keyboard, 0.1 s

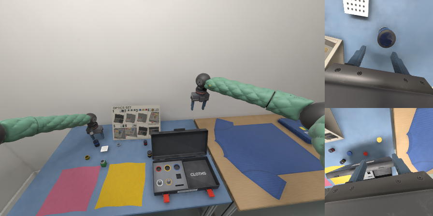R 252 482 717, 0 100 0, 100 0 10, 69. L -544 783 712, 0 100 0, -99 0 -10, 69. Base. Camera 835, 0 56 83, 100 0 0

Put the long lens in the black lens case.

L> s10 x2
